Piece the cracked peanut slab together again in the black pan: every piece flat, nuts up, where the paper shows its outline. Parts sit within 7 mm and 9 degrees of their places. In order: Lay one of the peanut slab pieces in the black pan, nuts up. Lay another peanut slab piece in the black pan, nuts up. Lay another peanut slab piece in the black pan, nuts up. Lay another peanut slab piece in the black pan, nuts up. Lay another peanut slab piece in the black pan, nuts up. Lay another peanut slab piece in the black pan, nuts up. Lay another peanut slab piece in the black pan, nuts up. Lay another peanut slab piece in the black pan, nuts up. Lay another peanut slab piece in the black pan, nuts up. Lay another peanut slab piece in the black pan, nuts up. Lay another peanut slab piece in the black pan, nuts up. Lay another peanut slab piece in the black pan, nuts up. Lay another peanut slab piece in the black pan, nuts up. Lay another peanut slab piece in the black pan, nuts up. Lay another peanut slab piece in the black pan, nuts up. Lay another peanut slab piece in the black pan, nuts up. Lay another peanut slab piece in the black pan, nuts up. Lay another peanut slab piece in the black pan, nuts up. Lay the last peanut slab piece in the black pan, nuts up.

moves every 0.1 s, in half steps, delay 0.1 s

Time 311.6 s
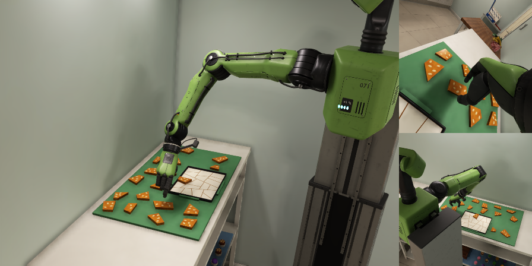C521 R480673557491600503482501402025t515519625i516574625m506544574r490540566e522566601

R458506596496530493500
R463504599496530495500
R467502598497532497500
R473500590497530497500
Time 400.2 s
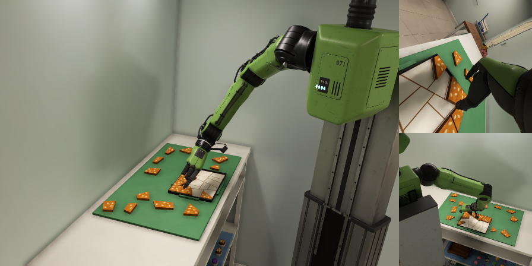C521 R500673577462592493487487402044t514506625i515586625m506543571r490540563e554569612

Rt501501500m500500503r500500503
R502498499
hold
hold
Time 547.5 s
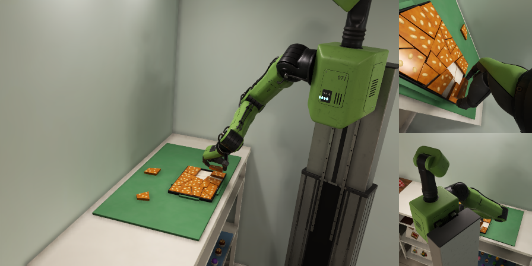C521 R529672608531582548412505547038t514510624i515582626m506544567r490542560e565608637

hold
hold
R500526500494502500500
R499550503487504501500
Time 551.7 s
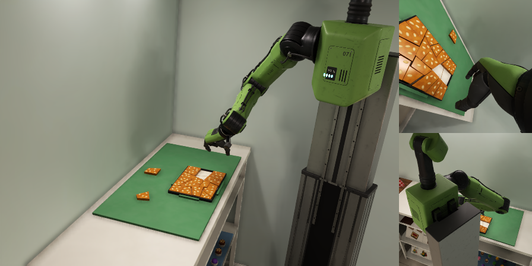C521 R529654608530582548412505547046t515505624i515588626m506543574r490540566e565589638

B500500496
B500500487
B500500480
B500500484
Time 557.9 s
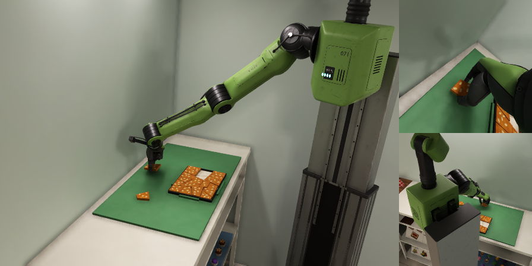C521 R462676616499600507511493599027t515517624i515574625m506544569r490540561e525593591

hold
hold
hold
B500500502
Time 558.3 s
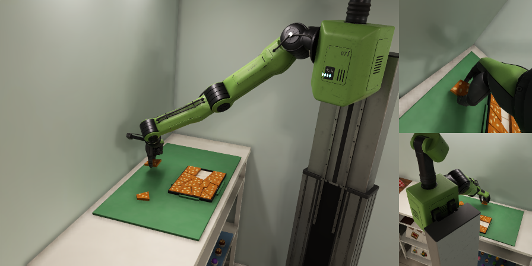C521 R462674616502600509512491599027t515517624i515573625m506544568r490541560e524593591

B500500511
B500500523
R500498496 B500500536
B500500546
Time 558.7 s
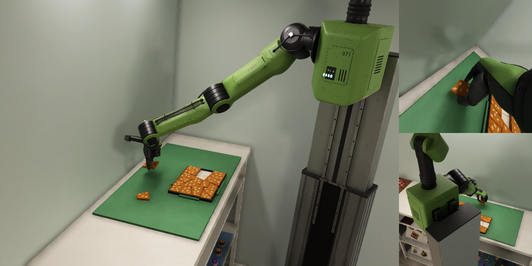C521 R459674606501600509505491599027t515517624i515573625m506544568r490541560e523593584

R500500496 B500500556
B500500564
R501498498 B500500570
R501498498t499505499 B500500574
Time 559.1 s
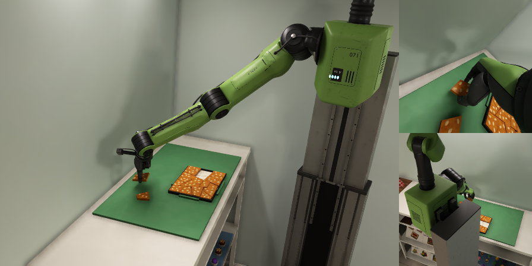C521 R453674573499600509487491599027t515517625i515573625m506544568r490541560e520593564

B500500577
B500500576
B500500575
B500500572
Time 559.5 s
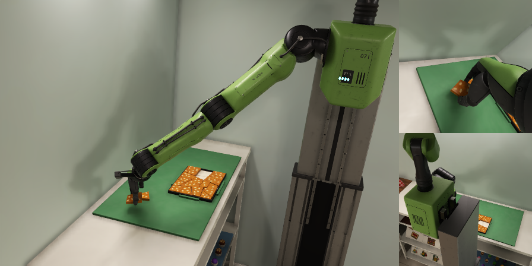C521 R455674532497600508465491593027t514517624i515573625m506544568r490541560e522593539

B500500567
B500500560
B500500551
B500500541
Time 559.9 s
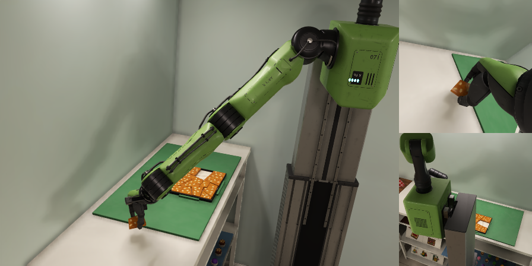C521 R463674501496600508448491585027t514517624i515573625m506544568r490541560e528593520

R498500502 B500500529
R497500503 B500500517
R497500503
hold
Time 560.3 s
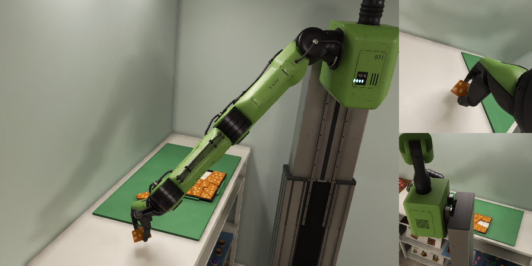C521 R467674492495600508443491582027t514517624i515573625m506544568r490541560e530593514

hold
hold
hold
R473500515498486508500
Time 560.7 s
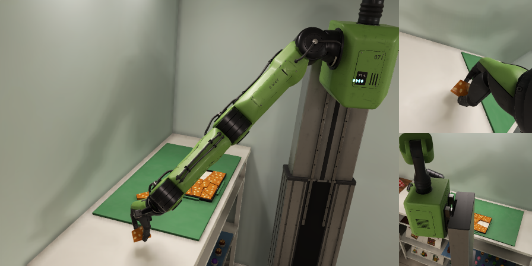C521 R467674492495600508443491582027t514517624i515573625m506544568r490541560e530593514

R445502530496472515500
R439500537496466515500
R447498532498464514500
R453496532498464514500
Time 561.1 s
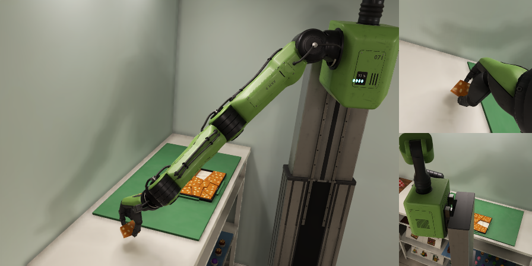C521 R456674498485599504429487569027t514517624i515573625m506544568r490541560e527595524

R459498532499464512500
R465496534499464510500
R470496533500462508500
R475498536500462506500
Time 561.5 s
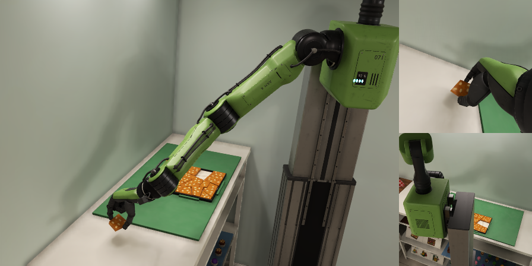C521 R446673505476597497413479544027t514517624i515573625m506544568r490541560e523593543

R478498539503462505500
R484498541503462503500
R489500538504462499500
R495502540503464497500
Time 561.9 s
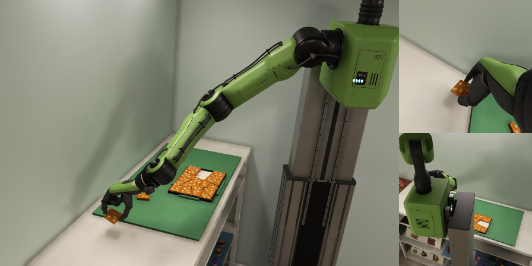C521 R442673514476597492404477517027t514517624i515573625m506544568r490541560e519588556

R495500544504464495500
R501500546504464493500
R507502548507464492500
R510502551507464490500
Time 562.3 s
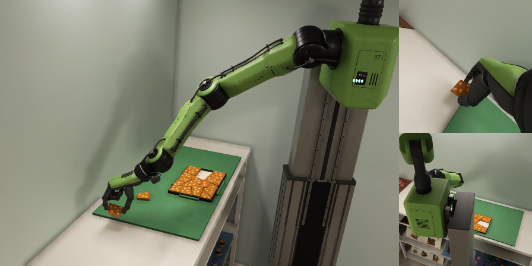C521 R443674523483598490402482489027t514517624i515573625m506544568r490541560e516580565

R514502552506464487500
R519500556506466485500
R523500557507466483500
R526500560507466483500
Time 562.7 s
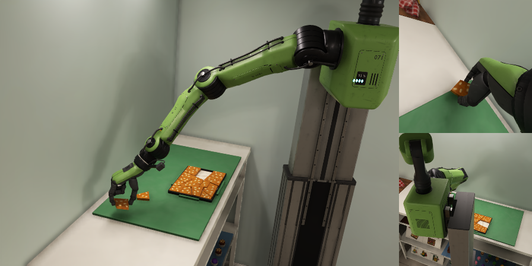C521 R447674535496600493407494463027t514517624i515573625m506544568r490541560e514574571

R530496561507468483500
R533496564507468483500
R541496568508466481500
R547496574506468481500
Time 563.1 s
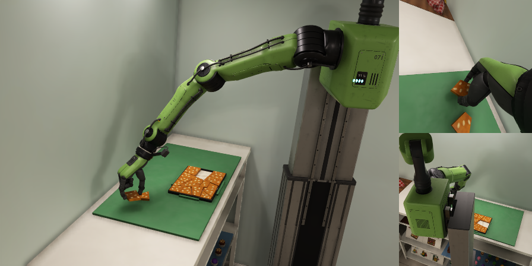C521 R455674549510599499419508441027t514517624i515573625m506544568r490541560e514569576

R552496578503468482500
R558496581501466482500
R563494583501468484500
R567494584500470485500t502505500
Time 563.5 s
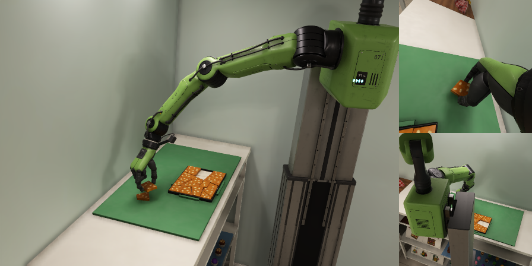C521 R467673567522597505438518424027t514517624i515573625m506544568r490541560e516568582

R570496583497470489500
R572498583495472490500
R574498582494474492500
R575498580493476494500
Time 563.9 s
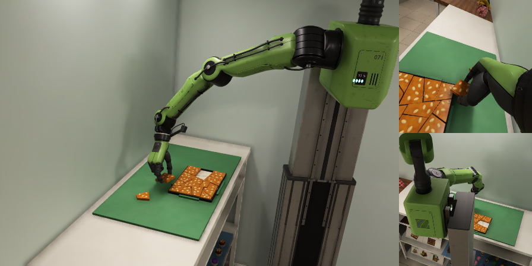C521 R482673585528596507457519412027t515517624i515573625m506544568r490541560e522569590

R577498579492478498500t499505499
R580500577492478500500
R580500577491480502500
R581498573491482504500
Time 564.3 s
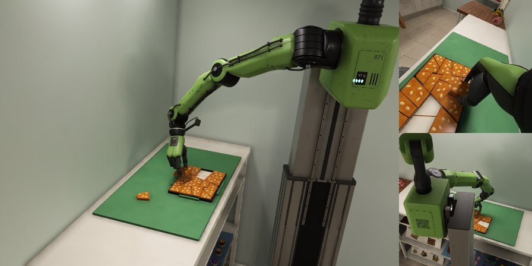C521 R497673600527596506470514406027t514517624i515573625m506544568r490541560e529571597

R583496572491482504500
R585494573492482506500
R581494565492484506500
R551494538494490505500
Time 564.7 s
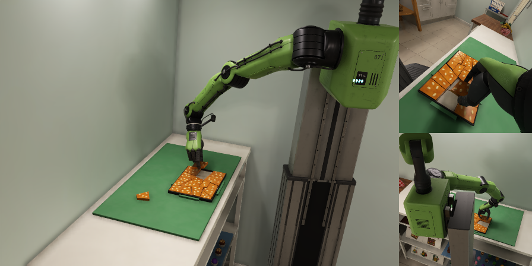C521 R517672618522598502484505401027t514517624i515573625m506544568r490541560e541574606

R518496511
hold
R499500498
hold
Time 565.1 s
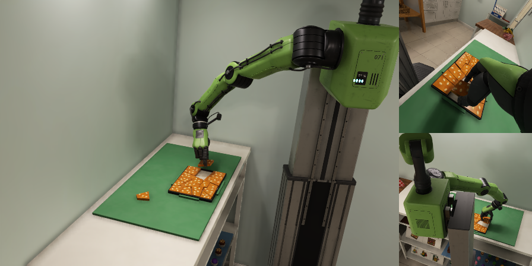C521 R519672619521598501486504401027t514517624i515573625m506544568r490541560e542574607

hold
hold
hold
hold
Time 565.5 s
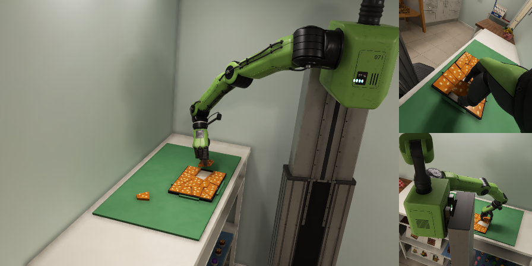C521 R519672619521598501486504401027t514517624i515573625m506544568r490541560e542574607

hold
hold
R501500498
hold
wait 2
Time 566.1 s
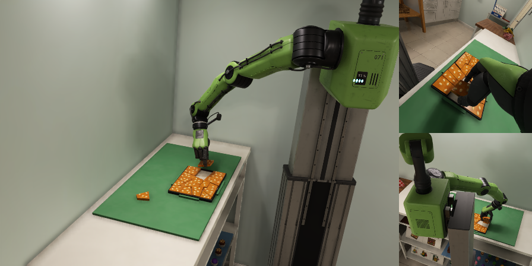C521 R519672619521598501486504401027t514517624i515573625m506544568r490541560e542574607

R503526497506500508500
R504552495511500514500
R506550495509500513500
R502536499505500512500
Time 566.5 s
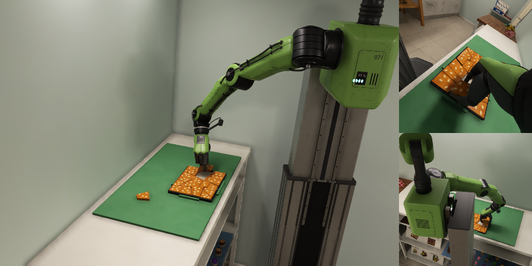C521 R519680618514599506485508401027t514517624i515573625m506544568r490541560e544577606

R499520502
R499506504501500502500
R499500504502500501500
R499500502
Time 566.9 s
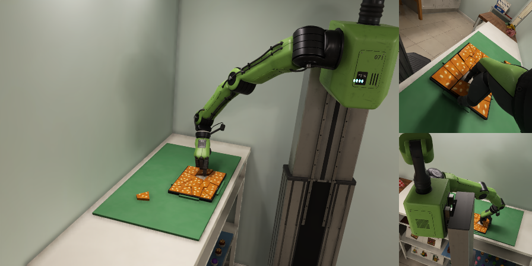C521 R519682619511599508485509402026t514517624i515573625m506544568r490541560e545579605

hold
hold
Rt500502500i500497500
R500498500t500501500i500500501
Rt500498500i500501500
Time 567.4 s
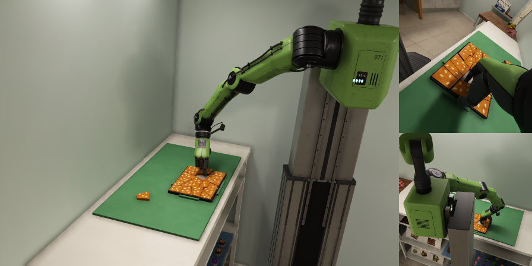C521 R519682619511599508485510402027t514517624i515574626m506544568r490541560e545579605

R500496500t500497500i500503500
R498480499497498495500t500496500i500504499
R496462501497498489500i500505500m500500501r500500501
R492452506495500488500t501498500i500504500m500500503r500499503
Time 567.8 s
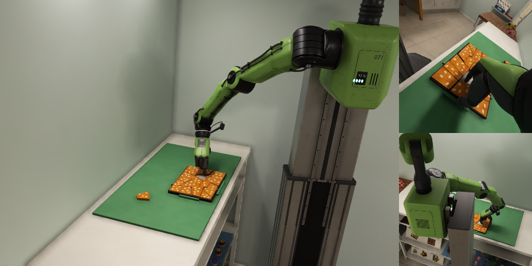C521 R519680619514599507486509401032t514514624i515578625m506544568r490541560e544576606

R490454507493500490500m500500505r500499505
R493472504t501500500m500500505
Rr500500503
hold
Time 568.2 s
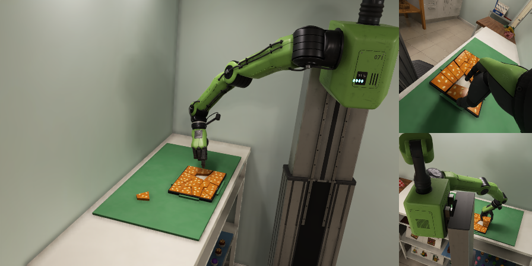C521 R517672620520598504486507401035t515512624i515580626m506543572r490540564e542574607

Rm500500501r500500501
hold
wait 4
R458502479507508498500t500497500i500504500
R414502458515516498500
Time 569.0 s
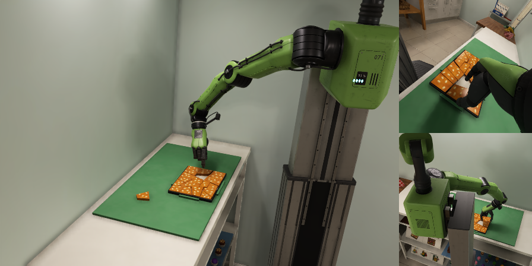C521 R517672620520598504486507401035t515513624i515581626m506543574r490540566e540573605

R395500446519518499500i500503500
R397500447518520503500
R401498446517520505500
R405496445518522509500
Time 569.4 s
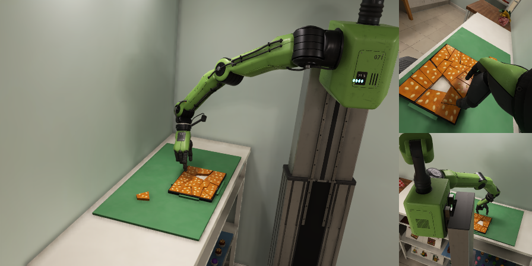C521 R494672609521597514472520406039t515510624i515584626m506543574r490540566e529569598

R406496443518524511500
R407498442516526515500
R407502440515526519500
R414502437516526523500
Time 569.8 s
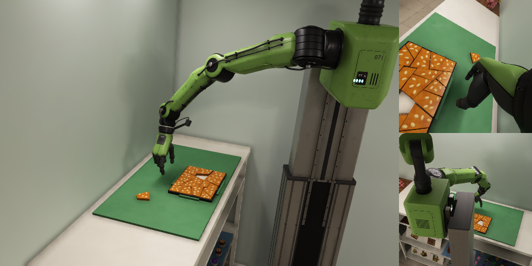C521 R474671596516596523453528416039t515510624i515584626m506543574r490540566e520565590

R426502441514526525500
R439502445513524527500
R452504451511522526500
R463506454509520528500
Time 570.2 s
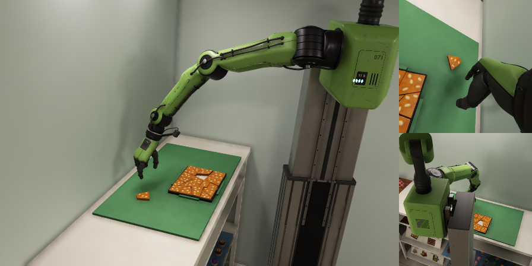C521 R458672584504595531433526430039t515510624i515584626m506543574r490540566e515562584

R475506457509520528500
R485506458507520527500
R495506459505520526500
R503506459505520524500
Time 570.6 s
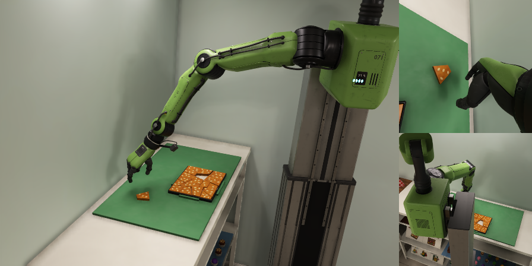C521 R453673575491592537419515443039t515510624i515584626m506543574r490540566e513562581

R511506462503520524500
R519508462503522524500
R528506462504522522500
R531502463503522520500
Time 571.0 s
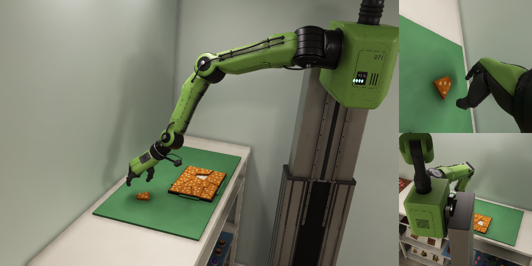C521 R456674567481589542410501457039t515510624i515584626m506543574r490540566e515567580

R521500477501514511500
hold
hold
hold
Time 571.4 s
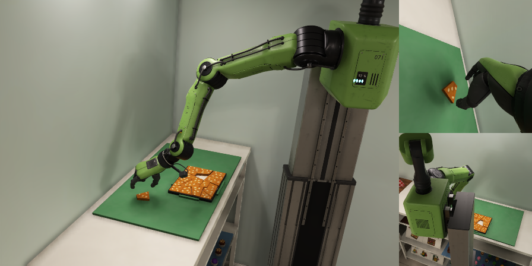C521 R459674563479587544407495465039t515510624i515584626m506543574r490540566e516569580

hold
hold
hold
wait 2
R498526499502502499500
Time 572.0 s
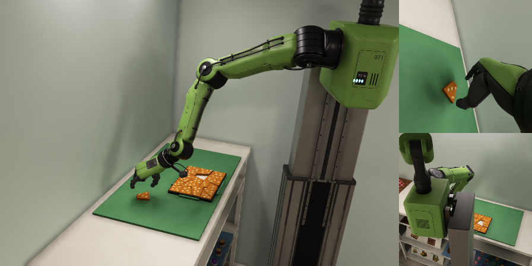C521 R459674563479587544407495465039t515510624i515584626m506543574r490540566e516569580

R498550499503506497500t500502500i500497500
R502552499501506496500t501506500i501496500m500500499
R502536499501504496500t500502500i500498500m499500500
R501518498
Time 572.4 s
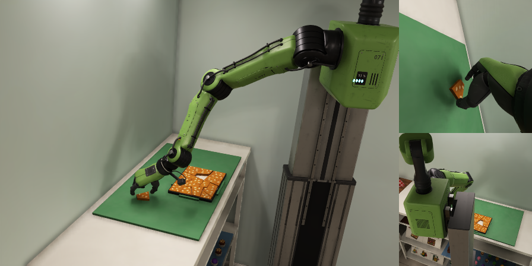C521 R459683563483587546405498468034t515513624i515581626m506543574r490540566e522582578

Rm500500501
Rt502504501i500495500
Ri501495500
Ri501495500
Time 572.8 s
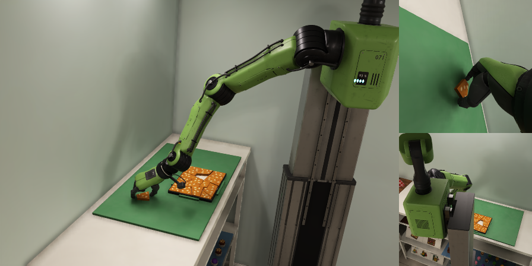C521 R460685562483587547405499468033t512514624i514581626m506543575r490540566e523582577

Rt503504500i501495500
Rt503504500i501494500
Rt503504500
hold
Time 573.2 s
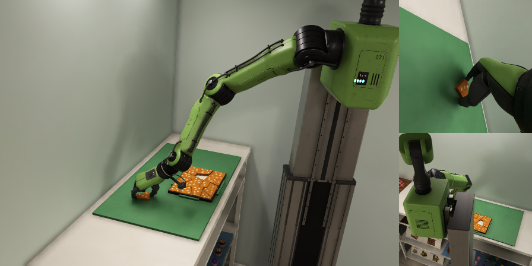C521 R460685562483587547405499468031t512515624i514580626m506543575r490540566e523582578

Rt503505500
Ri501494500
Ri501494500
Ri501494500
hold
Rt503501500i501494500
Ri501493500
